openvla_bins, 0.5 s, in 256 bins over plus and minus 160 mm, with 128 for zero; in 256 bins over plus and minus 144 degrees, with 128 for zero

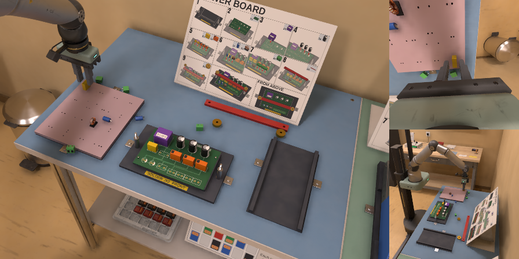R -336 -155 1059, -6 65 76, -92 -32 21, 25. Base. Camera 760, 6 -65 -76

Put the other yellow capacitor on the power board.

128 133 133 128 128 128 58 128 128 128
